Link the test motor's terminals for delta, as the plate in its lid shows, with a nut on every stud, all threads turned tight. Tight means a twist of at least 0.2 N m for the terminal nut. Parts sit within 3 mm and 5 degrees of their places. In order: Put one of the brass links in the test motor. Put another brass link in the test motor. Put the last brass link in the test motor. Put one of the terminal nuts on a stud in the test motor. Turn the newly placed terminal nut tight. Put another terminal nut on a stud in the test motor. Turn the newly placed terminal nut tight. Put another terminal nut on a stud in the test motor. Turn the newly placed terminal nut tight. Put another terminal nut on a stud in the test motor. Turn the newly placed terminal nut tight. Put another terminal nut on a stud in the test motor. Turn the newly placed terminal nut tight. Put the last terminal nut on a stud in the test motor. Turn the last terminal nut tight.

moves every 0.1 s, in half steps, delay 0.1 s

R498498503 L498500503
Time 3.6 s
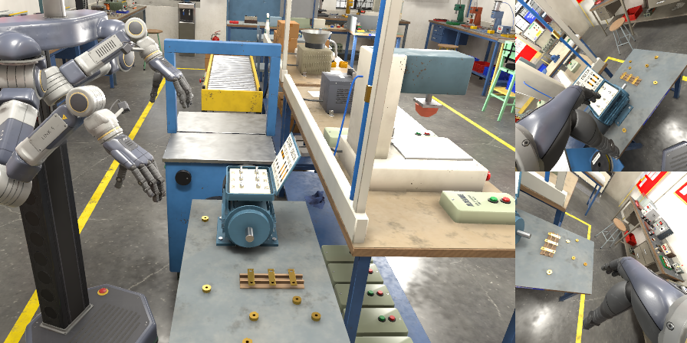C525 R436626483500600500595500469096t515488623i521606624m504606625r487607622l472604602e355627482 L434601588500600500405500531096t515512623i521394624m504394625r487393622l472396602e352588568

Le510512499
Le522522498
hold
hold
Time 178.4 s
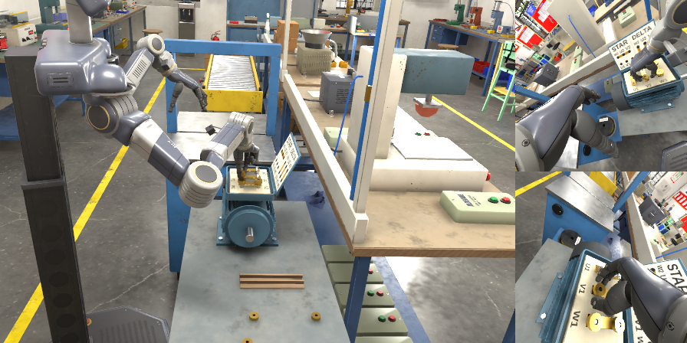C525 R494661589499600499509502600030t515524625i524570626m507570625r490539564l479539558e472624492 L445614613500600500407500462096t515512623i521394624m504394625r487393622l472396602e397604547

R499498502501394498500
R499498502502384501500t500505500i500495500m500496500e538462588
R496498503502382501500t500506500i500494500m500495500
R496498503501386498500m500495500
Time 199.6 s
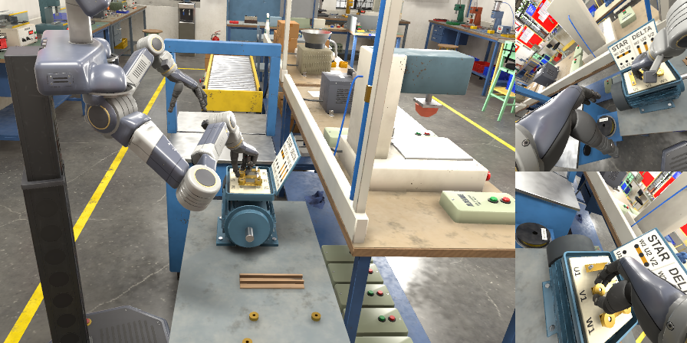C525 R494661589499600500569501573017t514531624i524562625m506565625r490541557l478542551e470629494 L445614613500600500407500462096t515512623i521394624m504394625r487393622l472396602e397604547

hold
Rt507522492m499486494r500502499
hold
R499498497500504500500
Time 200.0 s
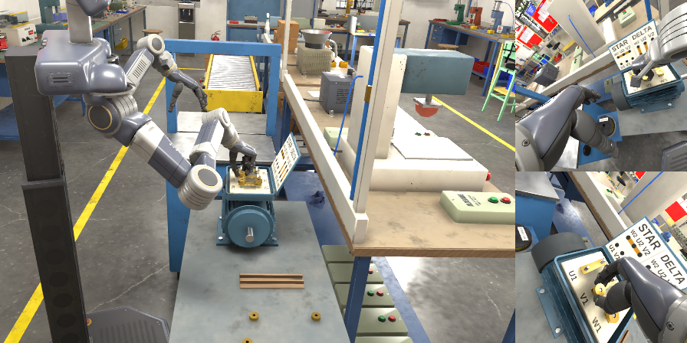C525 R494661590499600500580501560017t512531624i524561625m506565626r490542556l478542551e470631498 L445614613500600500407500462096t515512623i521394624m504394625r487393622l472396602e397604547

R499498497500518500500
R500498500500534500500
R500498500500540500500
R499498497500536500500t508521492
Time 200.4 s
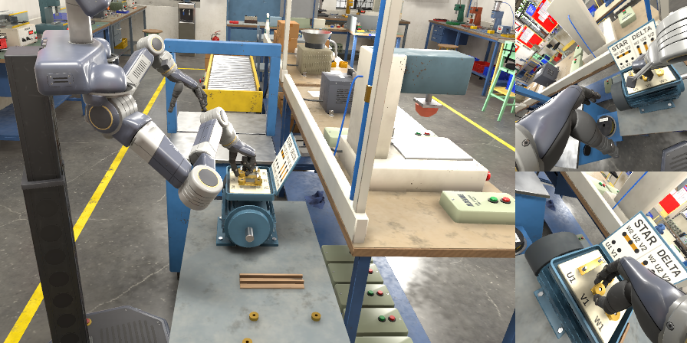C525 R494661589499600500587501549016t512532624i525562625m505564625r490543555l478542551e470632500 L445614613500600500407500462096t515512623i521394624m504394625r487393622l472396602e397604547

R499498497498522499500
hold
Rt510521493i497491497
hold
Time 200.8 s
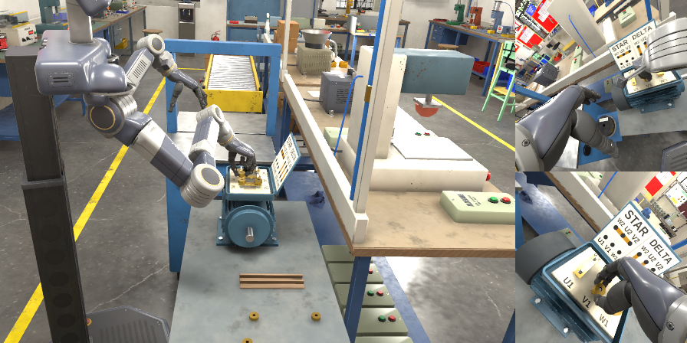C525 R494661590500600500594500533016t512532623i525562625m505565625r490543555l478542551e470633505 L445614614500600500407500462096t515512623i521394624m504394625r487393622l472396602e397604547

R501498498500506500500
R501498498500528500500e507496524
R499498497499548502500t510522492
R499498497497536501500
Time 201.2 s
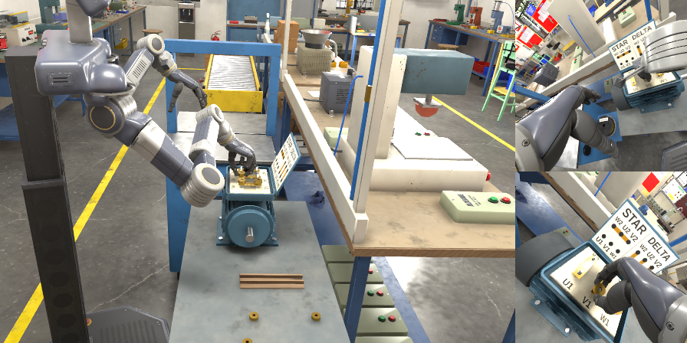C525 R494661590500600501597500525016t512532624i524562625m505564625r490543555l478542551e471633507 L445614613500600500407500462096t515512623i521394624m504394625r487393622l472396602e397604547

R499498497498516499500
Rt511522492
hold
R500498496499506502500
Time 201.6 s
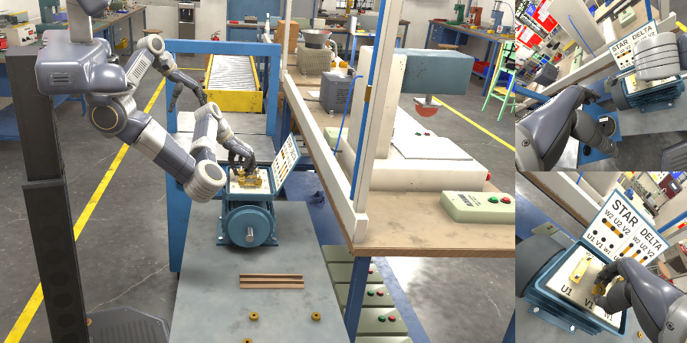C525 R494661590500600501600500509016t512532624i524562625m505565625r490543555l478542551e471633512 L445614614500600500407500462096t515512623i521394624m504394625r487393622l472396602e397604547

R500498496499526502500
R500498496498544499500t512522492i497490497
R498498495498534499500
R498498495500516500500
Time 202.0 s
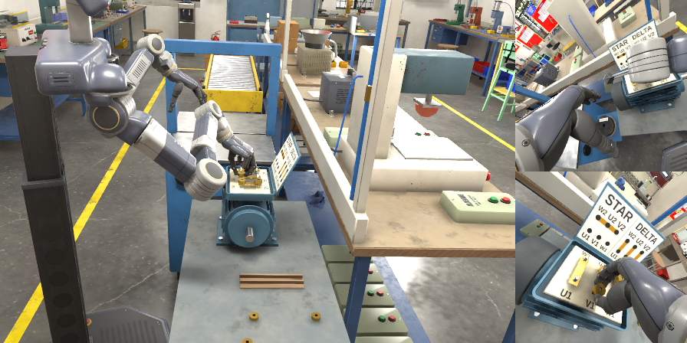C525 R494661590500600501600500493017t512531624i525562625m505565625r490543555l478542551e471634517 L445614614500600500407500462096t515512623i521394624m504394625r487393622l472396602e397604547

Rt512523491i497488495m500489495
hold
hold
hold
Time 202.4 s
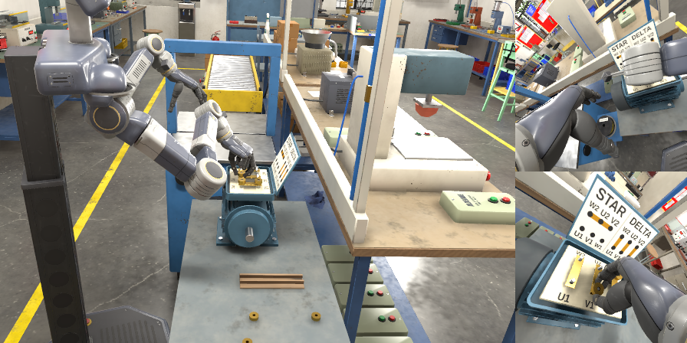C525 R494661589500600501599500487017t514531624i523564625m505562624r490543555l478542551e471634518 L445614613500600500407500462096t515512623i521394624m504394625r487393622l472396602e397604547

R498498503e496506507
Re478528515
Re461546522
Re451550526
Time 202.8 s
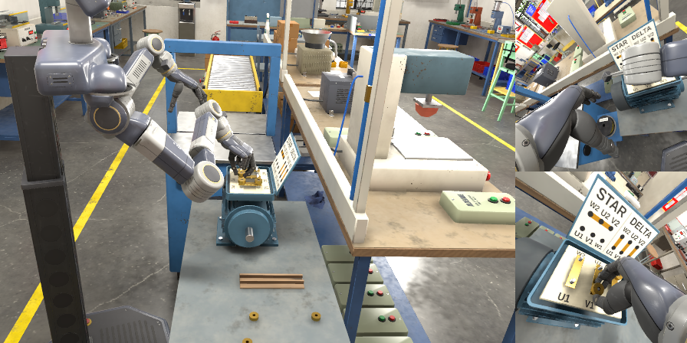C525 R494661589499600501599501487017t514531624i523564625m505562624r490543555l478542551e469637519 L445614613500600500407500462096t515512623i521394624m504394625r487393622l472396602e397604547

Re450546527
Re452540528
Ri498487496m500491496e454536529
Re453532531
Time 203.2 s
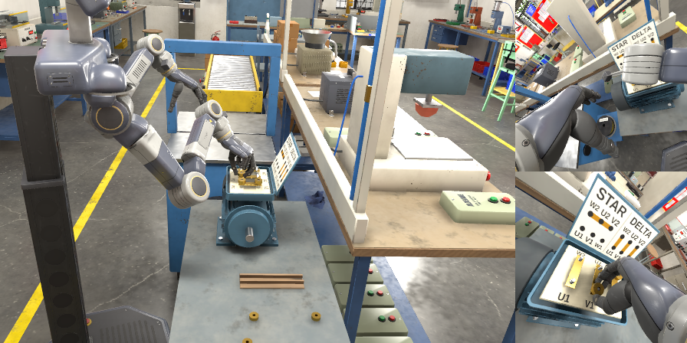C525 R494661589499600501599501487017t514531624i523564625m505562624r490543555l478542551e459647524 L445614613500600500407500462096t515512623i521394624m504394625r487393622l472396602e397604547

Re456526530
Re469516522
hold
hold
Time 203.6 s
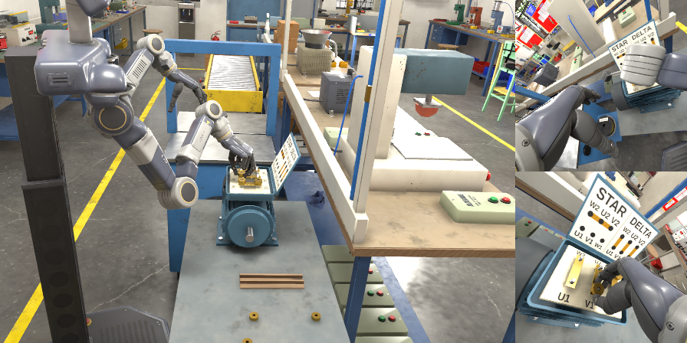C525 R494661589499600501599501487017t514531624i523564625m505563624r490543555l478542551e450653530 L445614613500600500407500462096t515512623i521394624m504394625r487393622l472396602e397604547

Rt509518494i498490497m500493497 L507506520500510500500
Rt503506499i499497499m500498499 L518512542500520500500
Rt500499500i500501500m500501500 L528518564498530499500
R498494503t500498500i500502500m500502500 L536522579500538500500
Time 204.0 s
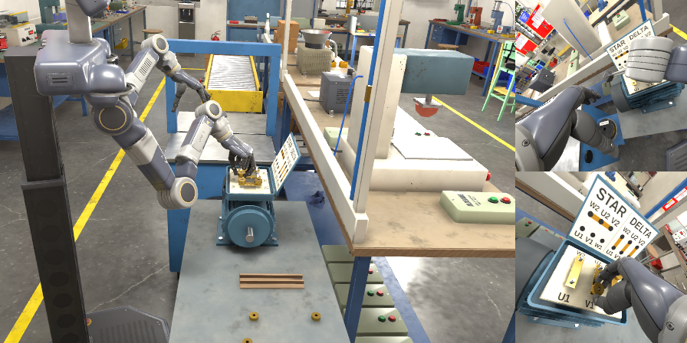C525 R494661589500600501599501487019t513530624i523565625m505563624r490543555l478542551e450653530 L448616619499600500404499472096t515512623i521394624m504394625r487393622l472396602e403601549

R497476501t501497500i500503500m500503500 L540526589501542498500
R498454495500498500500t501496500i500504500m500504500 L540528593501544498500e606436602
R500448470499494502500t501492500i500507500m500507500r500498504l501498502 L536524587501542498500e585434602
R504450447500492500500l500499503e489506499 L535522577501538498500e567452601
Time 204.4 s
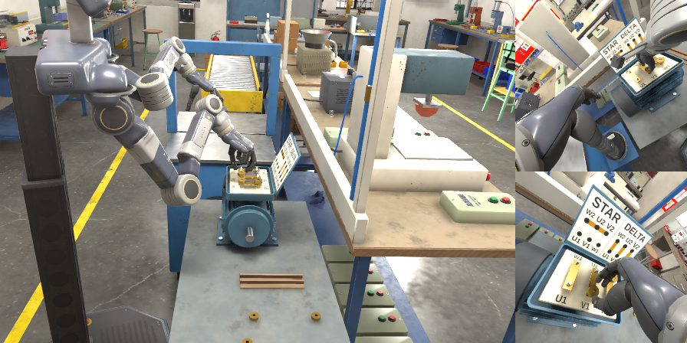C525 R495655588499600501599501488027t514526624i523569625m505567625r490543556l478542551e452651531 L458622638499600500400499503096t515512623i521394624m504394625r487393622l472396602e428588566

R508466424500490500500t501496500m501504501r500498507l501498506e461526496 L535522577501538498500e555458606
R510488405498486499500m501502501r500500504l500499504e457532471 L537524585501542498500e547466620
R515510396498486499500r500500502e454532447 L541526591501544498500e538470629
R514530398500486500500r500500502l500500502 L542528592501544498500e528488630
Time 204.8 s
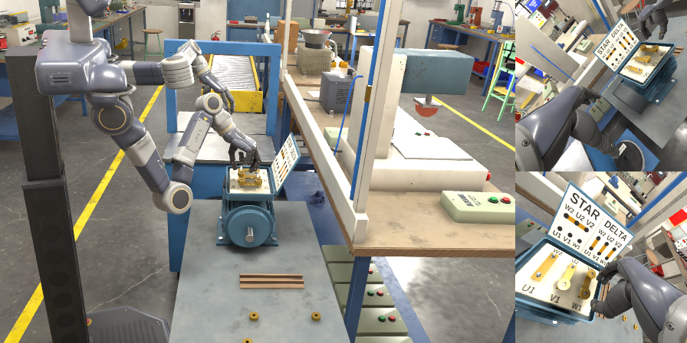C525 R497649570500600501600500497037t515520624i523573625m506573625r490541562l478540557e446655528 L467627656500600500406500534096t515512623i521394624m504394625r487393622l472396602e441578590

R512544401500484500500 L545526592501544498500e518510632
R512550404498484499500r500500502 L542528592501544498500e508528630
R512556408498484499500r500500502l500500501 L537526585501542498500e496528626
R511560410500484500500 L533522573501536498500
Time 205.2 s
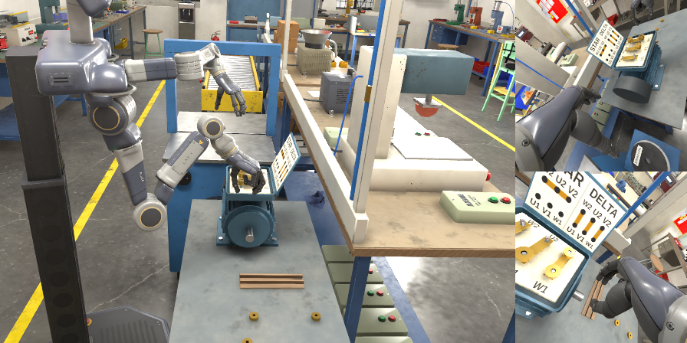C525 R500659549499600500600501508038t515520624i523573625m506573626r490541564l478540558e430662517 L477634676500600500423500563096t515512623i521394624m504394625r487393622l472396602e445579619

R511564410500484500500r500499501l501500501 L523516549500524500500
R511564410498484499500r500499501 L509508521502510501500
R511566410498484499500
R513566411500482500500
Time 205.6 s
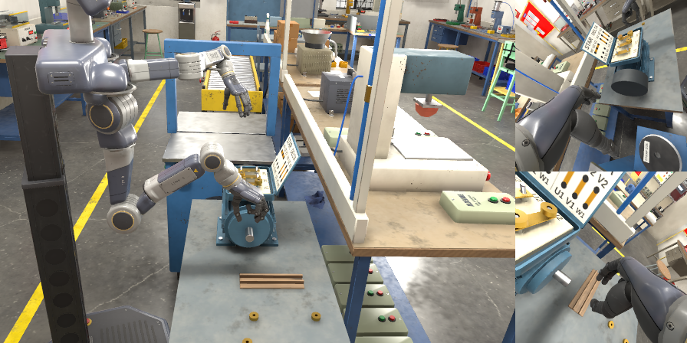C525 R503673529499600500598501520038t515520624i523573625m506573626r490540566l479539559e415664516 L481637685500600500433500574096t515512623i521394624m504394625r487393622l472396602e443583637

R512566413500482500500
R511568415498482499500
R511568415498482499500
R512566413498482499500
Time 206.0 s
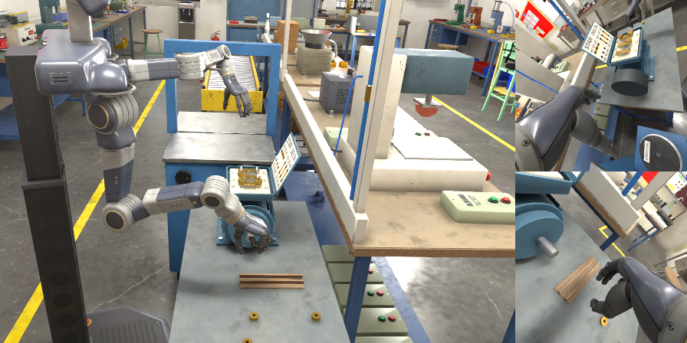C525 R506689510499600500594501533038t515520624i523573625m506573626r490540566l479539559e413664517 L482636685500600500433500574096t515512623i521394624m504394625r487393622l472396602e443583636

R511564415499480497500 L497498498
R512562417500480500500
R509554427500484500500
R507544442498486499500
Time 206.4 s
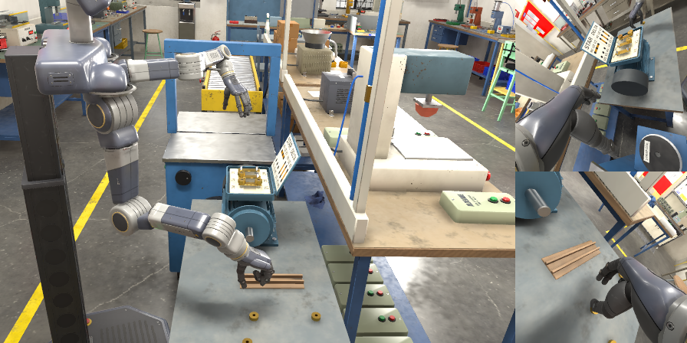C525 R508703492499600501589501546038t515520624i523573625m506573626r490540566l479539559e420664513 L481636685500600500433500574096t515512623i521394624m504394625r487393622l472396602e443583636

R505534455498488499500
R503524465498492499500
R500514479
R498504492500498500500
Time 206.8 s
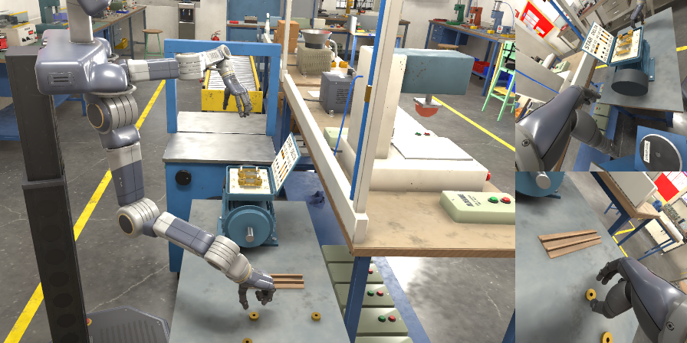C525 R510710483499600500585501553038t515520624i523573625m506573626r490540566l479539559e426662508 L481636685500600500433499574096t515512623i521394624m504394625r487393622l472396602e443583636

R498500499
hold
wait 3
L496498500
hold
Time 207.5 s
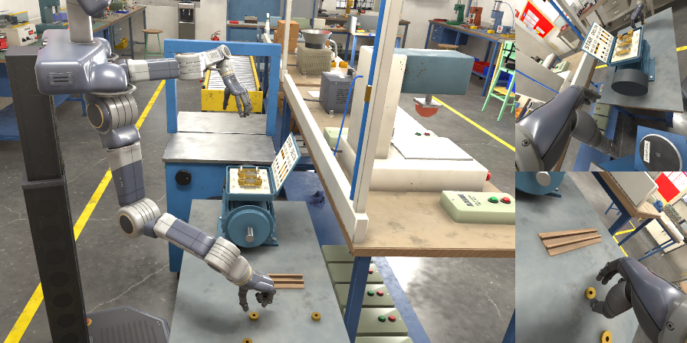C525 R510710482499600500585501553038t515520624i523573625m506573626r490540566l479539559e427662507 L481636685500600500433499574096t515512623i521394624m504394625r487393622l472396602e443583636

hold
hold
R497512501
R499526502
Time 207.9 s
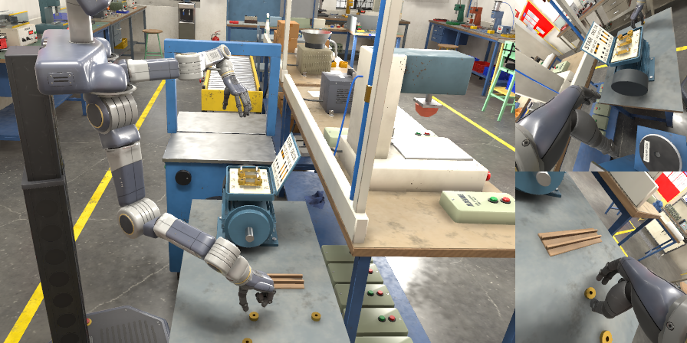C525 R510711482499600500585501553038t515520624i523573625m506573626r490540566l479539559e426662507 L481636685500600500433499574096t515512623i521394624m504394625r487393622l472396602e443583636

R499532502
R498530499t500502500i500497500m500498500
R498524499t500504500i500498500m500497499r500500499
R498518499t500503500i500497500m500496500r500501500
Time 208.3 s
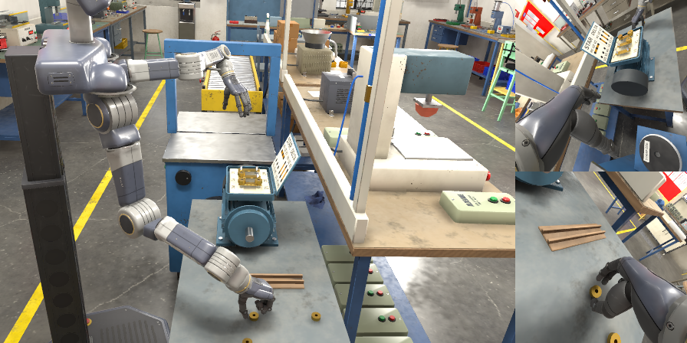C525 R510718482499600500585501553035t515521624i523572625m506572626r490540566l479539559e427662508 L481636685500600500433499574096t515512623i521394624m504394625r487393622l472396602e443583636

R497512501t500504500i500495500m500495500r500501500
R497506501t500504500m500496500r500500501
R498502499i500495500m500495500
Rt500503500i500495500m500495500
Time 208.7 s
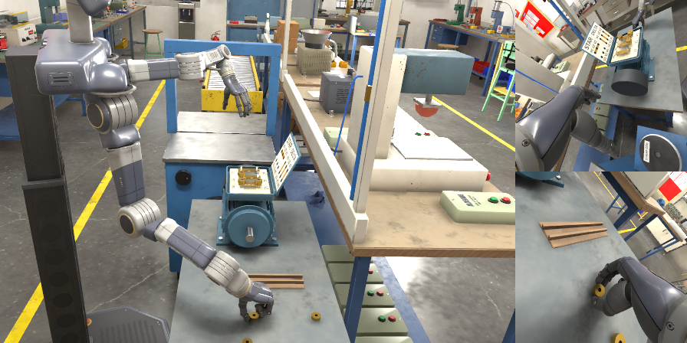C525 R510720482499600500585501553025t515526624i523567625m506567625r490540566l479540559e427662508 L481636685500600500433499574096t515512623i521394624m504394625r487393622l472396602e443583636

Rt500503500i500495500m500495500
Rt500499500i500495500m500499500
Ri500495500
Rt500504499i500499499m500497499r500500499
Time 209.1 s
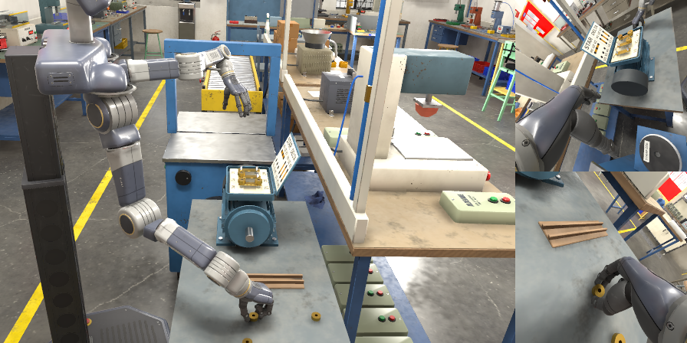C525 R510720482499600500585501553022t515525624i524561626m506564626r490540567l479540559e427662507 L481636685500600500433499574096t515512623i521394624m504394625r487393622l472396602e443583636

Rt501511498i500498499m500495498r500500497l500500498
Rt501510498i500499499
R499498502t501510498i499497499r500500497l500500497
R499492502m500495498r500500497
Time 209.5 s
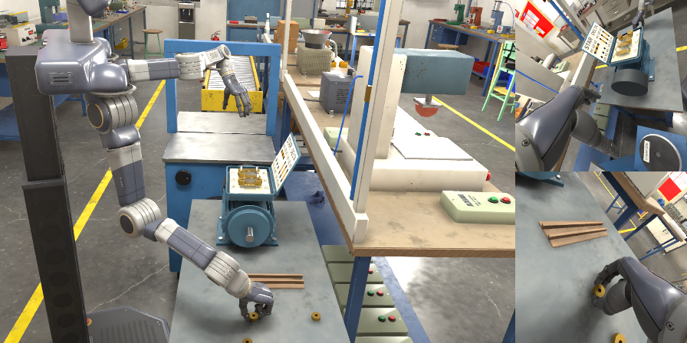C525 R510720482499600500585501553019t515528624i524562625m507563625r490540564l479540558e427662507 L481636685500600500433499574096t515512623i521394624m504394625r487393622l472396602e443583636

R497484501i499496499r500500497l501500498
R498474499r500500497l501501498
R498466499r500500497l501501498
R497462501t501510498m499494498l500500498
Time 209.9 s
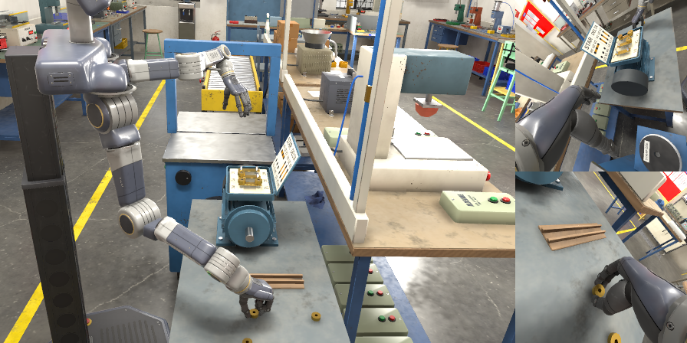C525 R510716482499600500585501553019t515528624i523561625m507563625r491540561l479540555e427662508 L481636685500600500433499574096t515512623i521394624m504394625r487393622l472396602e443583636

R497462501r500501497l500500498
R498474499l500500498
Rt500511497
Rr499501499l500501499
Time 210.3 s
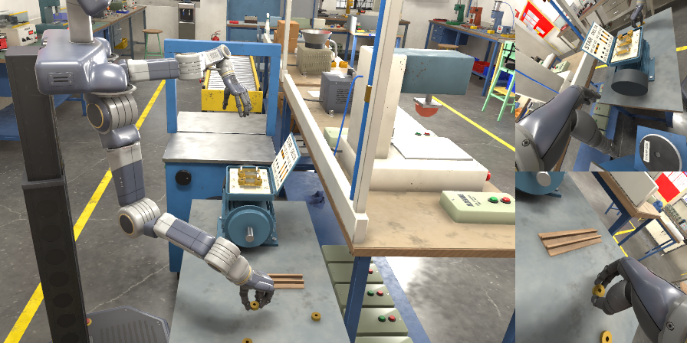C525 R510710482499600500585501553019t516528624i523562625m506563625r491541557l479540552e426662508 L481636685500600500433499574096t515512623i521394624m504394625r487393622l472396602e443583636

hold
Ri500495498r499501499l500501499
hold
R499488513500496500500t500511497m500493497r500501499
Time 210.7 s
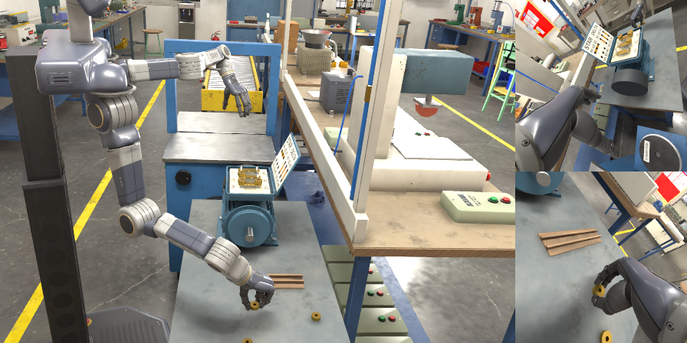C525 R510710482499600500585501553018t515529624i524561625m506563626r490542557l478541551e427662508 L481636685500600500433499574096t515512623i521394624m504394625r487393622l472396602e443583636

R498468536500488500500t500512497
R496450560500480500500r500501499
R497438576500476500500i499496499
R496434585500472500500
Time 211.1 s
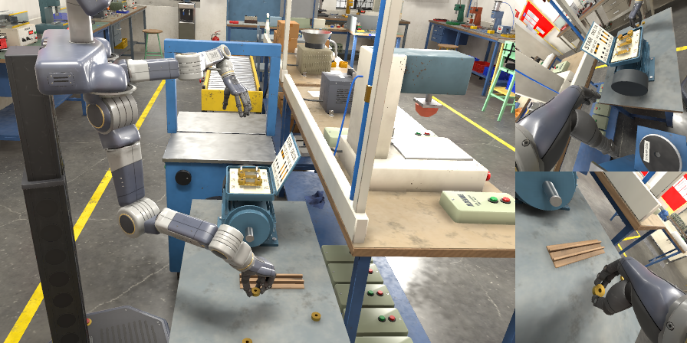C525 R510703491499600500578501562018t515529624i524561625m506563625r490543556l478542551e426662509 L481636685500600500433499574096t515512623i521394624m504394625r487393622l472396602e443583636

R497434588500472500500
R497434588500472500500e512498495
R497434588502472501500
R496432585502474501500
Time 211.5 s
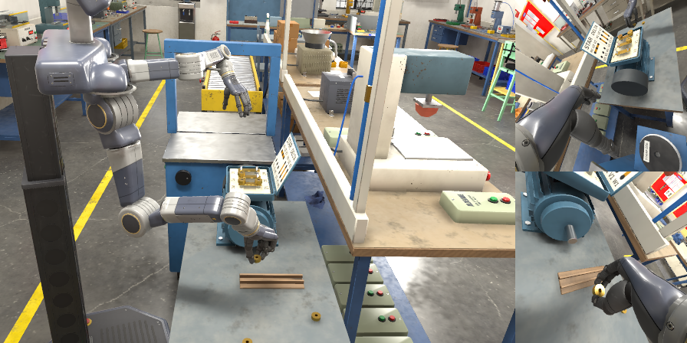C525 R510686513499600499561501579018t515529624i524561625m506563625r490543556l478542551e428662509 L481636685500600500433499574096t515512623i521394624m504394625r487393622l472396602e443583636

R497430583503474499500
R496428580503474499500
R496426580500474500500
R496428580500476500500
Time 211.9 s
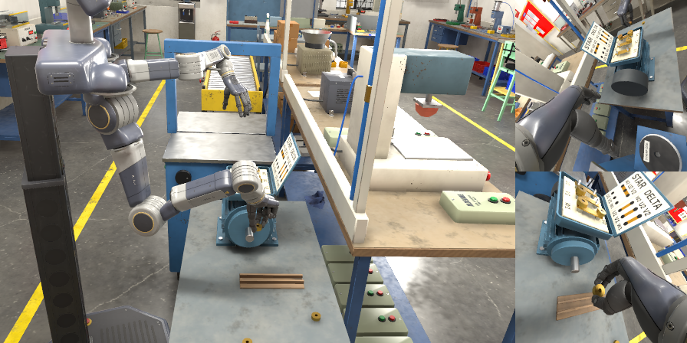C525 R509673529500600499547501588018t515529624i524561625m506563625r490543556l478542551e434660509 L481636685500600500433499574096t515512623i521394624m504394625r487393622l472396602e443583636

R496428580500476500500
R496432585502476501500
R496438589502476501500
R496448594500476500500
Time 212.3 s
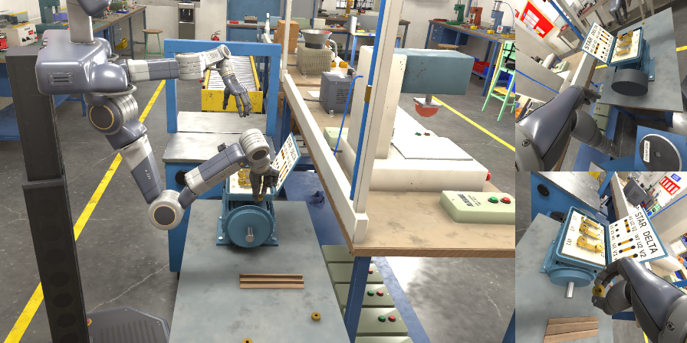C525 R509658547499600499530501595018t515529624i524561625m506563625r490543556l478542551e446655510 L481636685500600500433499574096t515512623i521394624m504394625r487393622l472396602e443583636

R496458598500476500500
R494470602503476499500
R494482605503478499500
R496494598500480500500
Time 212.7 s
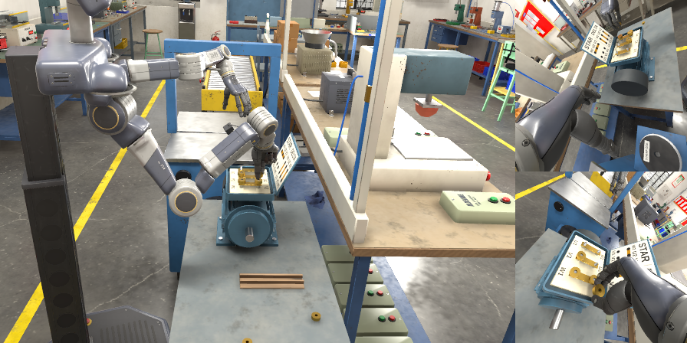C525 R509650569499600499512501599018t515529624i524561625m506563625r490543556l478542551e457649516 L481636685500600500433499574096t515512623i521394624m504394625r487393622l472396602e443583636

R495504587500482500500
R494512568503486499500
R495516550503488499500
R497518530501492498500
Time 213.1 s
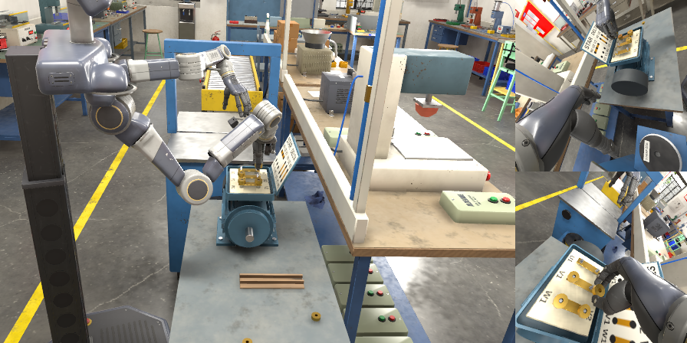C525 R508652587499600499499501600018t515529624i524561625m506563625r490543556l478542551e462644524 L481636685500600500433500574096t515512623i521394624m504394625r487393622l472396602e443583636

R498520512
R496516503
R498508499
hold
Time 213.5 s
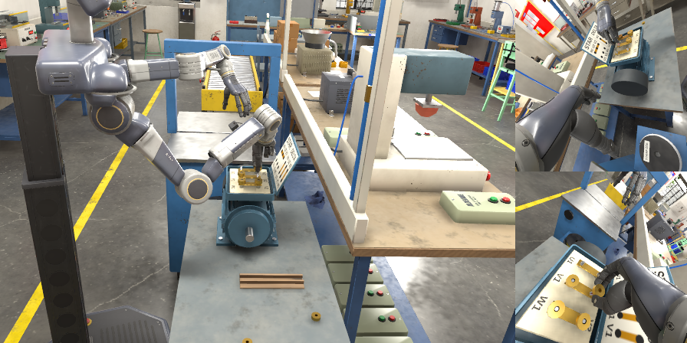C525 R508655590500600499497501600018t515529624i524561625m506563625r490543556l478542551e461645526 L481636685500600500433500574096t515512623i521394624m504394625r487393622l472396602e443583636

Rt501512497
hold
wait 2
R497498496
hold
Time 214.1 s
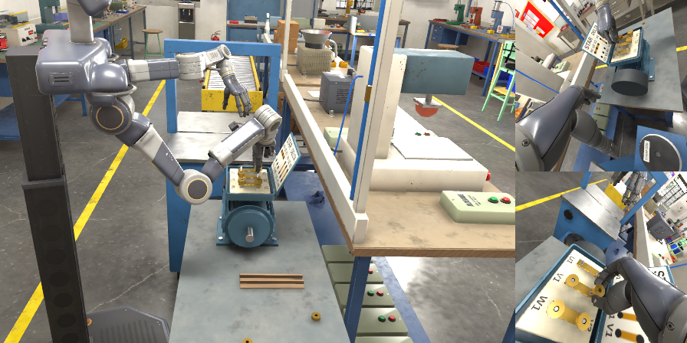C525 R508656590500600499497501600018t515529624i524561625m506563625r490543556l478542551e461645526 L481636685500600500433500574096t515512623i521394624m504394625r487393622l472396602e443583636

hold
hold
R497502501
R497508501
R497510501
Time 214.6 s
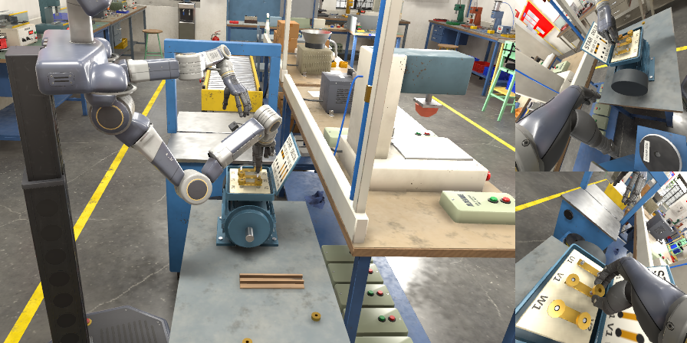C525 R508656590500600499497501600018t515529624i524561625m506563625r490543556l478542551e461645525 L481636685500600500433500574096t515512623i521394624m504394625r487393622l472396602e443583636

R498510499
R498510499
R498510499
R498506499
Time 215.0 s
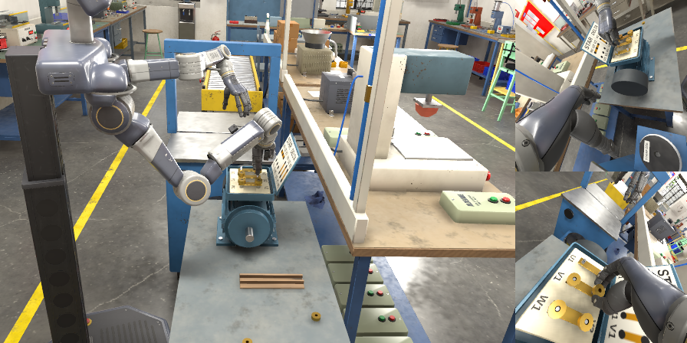C525 R508658590500600499497501600018t515529624i524561625m506563625r490543556l478542551e460646525 L481636685500600500433500574096t515512623i521394624m504394625r487393622l472396602e443583636

hold
hold
R498502499
R498506499500508500500
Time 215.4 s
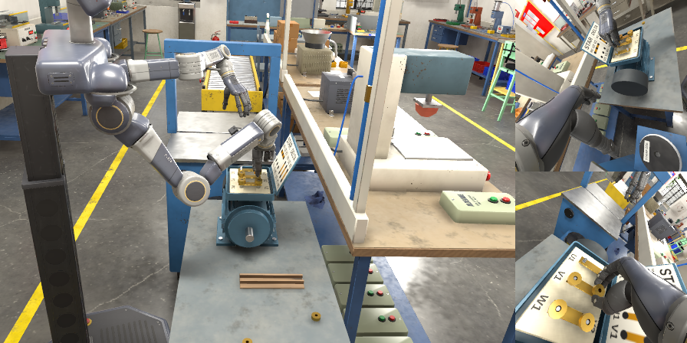C525 R508659590500600499497501600018t515529624i524561625m506563625r490543556l478542551e460646525 L481636685500600500433500574096t515512623i521394624m504394625r487393622l472396602e443583636

R498504499500548500500
R498500499500592500500
R498500499500614500500
R500500500500618500500
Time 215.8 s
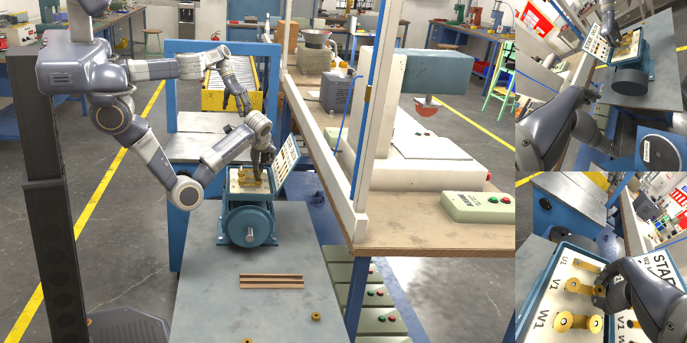C525 R508660590499600499532501595018t515528624i524561625m506563625r490543556l478542551e453651525 L481636685500600500433500574096t515512623i521394624m504394625r487393622l472396602e443583636

R500500500500620500500
R498500499498620499500
R500500500498618499500e508486548
R500500500500618500500
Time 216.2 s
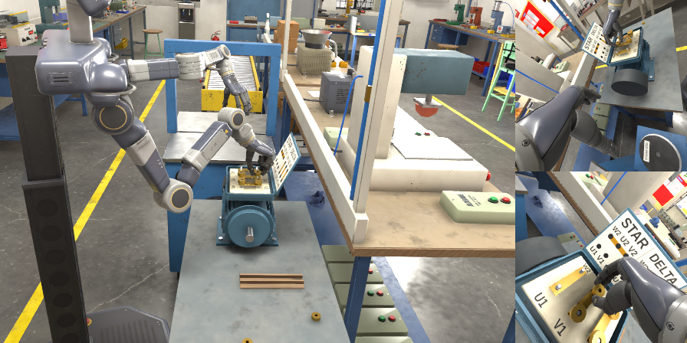C525 R509660591499600500594501534018t515529624i524561625m506563625r490543556l478542551e446655531 L481636685500600500433500574096t515512623i521394624m504394625r487393622l472396602e443583636

R499500497500620500500
R499500497497616501500
R499498497497592501500e508460576
R499498497500566500500t503513496i499496499m500492497e477472579
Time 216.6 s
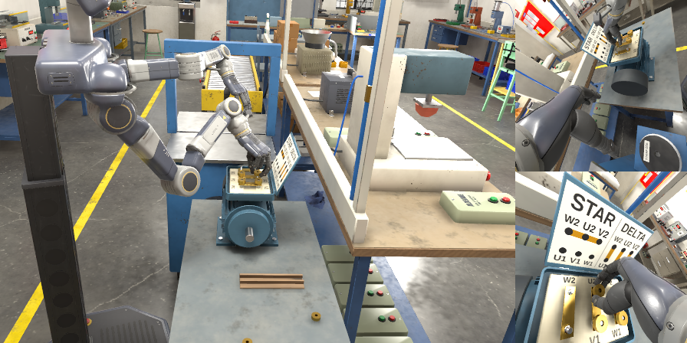C525 R509660590500600501582501442018t514529624i524561625m506563625r490543556l478542551e450646549 L481636685500600500433500574096t515512623i521394624m504394625r487393622l472396602e443583636

R499498497500554500500e456474583
R498498499500550500500e459466582
R499498497500556500500e467450580 L497498496
R499500497500568500500e478426584
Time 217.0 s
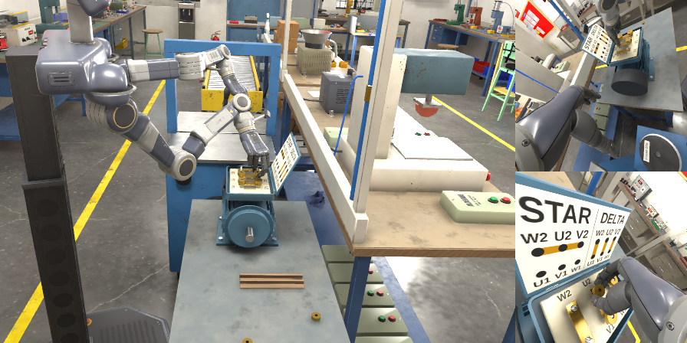C525 R509660590500600501555501417018t515529624i524561625m507563625r490543556l478542551e443642562 L481636685500600500433500574096t515512623i521394624m504394625r487393622l472396602e443583636

R499500497500578500500e494404581
R496500500500560500500t501506499i499498500m500496499e504416559
R495500502500528500500t500499500i500499500m500499500
R497500501500480500500t500498500i500501500m500501500e476502510
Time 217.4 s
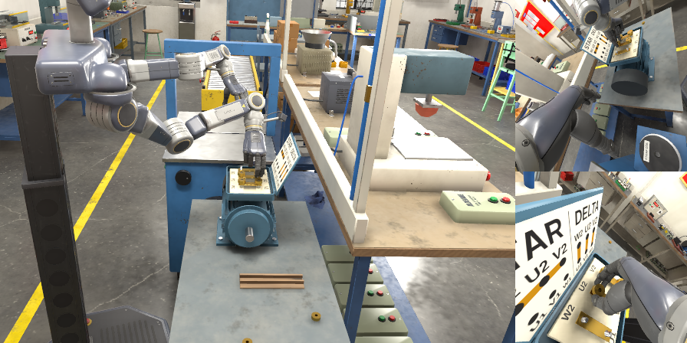C525 R509660590500600501508501400018t516529624i524562625m507563625r490543556l478542551e440625578 L481636685500600500433500574096t515512623i521394624m504394625r487393622l472396602e443583636

R496500500500426500500t500496500i500502499m500502499
R496500500500392500500t500496500i500503499m500503499
R497498498500382500500i500502499m500503499e434582454
R499498497500380500500m500502500
